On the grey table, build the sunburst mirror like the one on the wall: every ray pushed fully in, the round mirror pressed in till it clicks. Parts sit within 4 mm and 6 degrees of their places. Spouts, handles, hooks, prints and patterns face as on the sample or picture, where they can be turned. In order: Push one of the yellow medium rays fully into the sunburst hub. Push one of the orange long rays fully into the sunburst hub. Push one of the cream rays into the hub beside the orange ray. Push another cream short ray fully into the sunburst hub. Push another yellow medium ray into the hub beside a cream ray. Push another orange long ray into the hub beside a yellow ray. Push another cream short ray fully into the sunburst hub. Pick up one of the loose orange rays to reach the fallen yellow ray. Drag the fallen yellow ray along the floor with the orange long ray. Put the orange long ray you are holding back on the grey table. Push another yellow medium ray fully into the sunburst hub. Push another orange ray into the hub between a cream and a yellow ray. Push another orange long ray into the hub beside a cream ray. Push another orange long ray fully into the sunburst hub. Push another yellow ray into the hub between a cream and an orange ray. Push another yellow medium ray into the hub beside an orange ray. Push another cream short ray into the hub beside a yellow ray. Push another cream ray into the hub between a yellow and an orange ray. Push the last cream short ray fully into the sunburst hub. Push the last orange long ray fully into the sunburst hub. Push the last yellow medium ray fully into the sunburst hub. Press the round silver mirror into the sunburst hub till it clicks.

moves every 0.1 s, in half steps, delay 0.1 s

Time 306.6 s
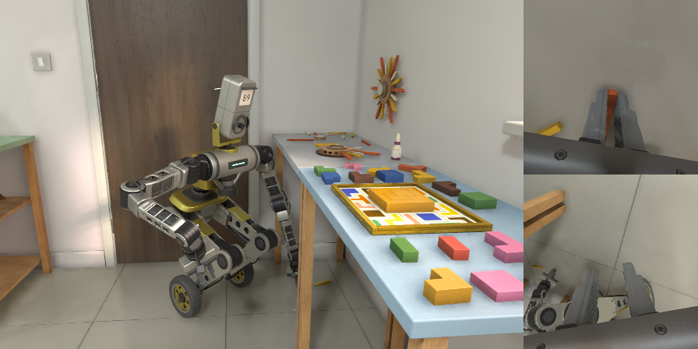C515 R457662526520592534419535454028e390595551 L554781707518598507413513548010e524659712

L479494553507512505500
L476496561507514505500
L475500563507516507500
L478502561507514507500
L479504555505512507500
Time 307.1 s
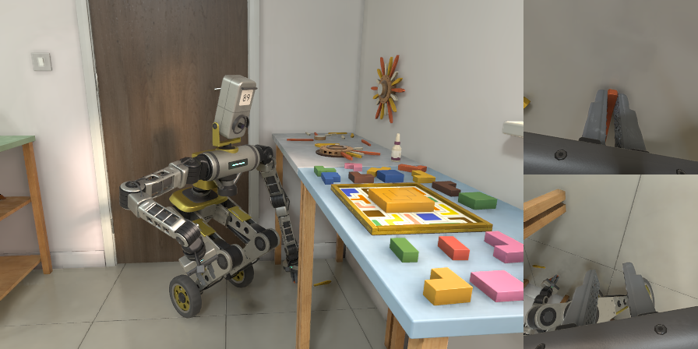C515 R457662526520592534419535454028e390595551 L548780722514598511420505560010e523656722

L480506547505512505500
L488508533504508503500
L493508517502504502506
L499504508
hold
